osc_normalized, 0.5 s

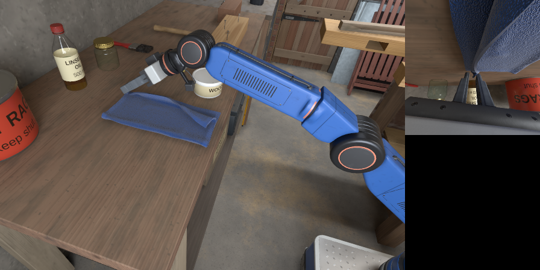R 313 1080 936, -6 81 -58, -99 3 15, 19. Camera -265 672 1371, 71 18 -68, 30 -95 5

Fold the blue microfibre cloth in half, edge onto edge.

[0.054, -0.102, 0.183, -0.045, -0.008, 0.010, 0.59]
